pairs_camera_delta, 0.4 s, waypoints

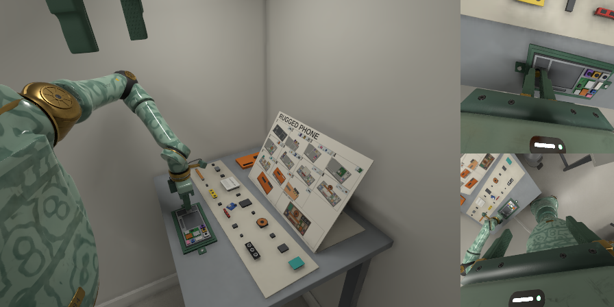R -120 -125 248, 8 86 50, -5 50 -86, 110. L -152 181 848, 8 87 49, 39 43 -82, 11. Base. Camera 603, -8 -86 -50

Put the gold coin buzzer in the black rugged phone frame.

R: position x=+0 y=+0 z=+0 | L: position x=+2 y=+8 z=+6 grip=-3 | base forward=+0 left=+0 turn_left=+0.0
